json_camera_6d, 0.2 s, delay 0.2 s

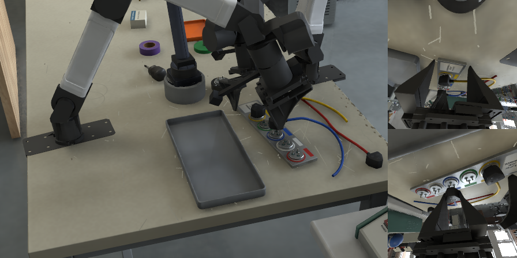R 174 -17 1224, 45 68 58, -21 -55 81, 29. L 128 -64 1349, 20 95 25, 91 -27 31, 75. Camera 747, -4 -82 -58
{"right": {"position": [0.174, -0.017, 1.224], "rotation": [-0.869, 0.483, 0.110, -0.206, -0.553, 0.808], "gripper": 0.029}, "left": {"position": [0.128, -0.064, 1.349], "rotation": [-0.364, -0.162, 0.917, 0.910, -0.271, 0.313], "gripper": 0.075}}

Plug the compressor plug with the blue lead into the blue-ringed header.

{"right": {"position": [0.174, -0.016, 1.225], "rotation": [-0.869, 0.482, 0.109, -0.206, -0.553, 0.807], "gripper": 0.019}, "left": {"position": [0.127, -0.062, 1.349], "rotation": [-0.364, -0.163, 0.917, 0.911, -0.267, 0.314], "gripper": 0.049}}
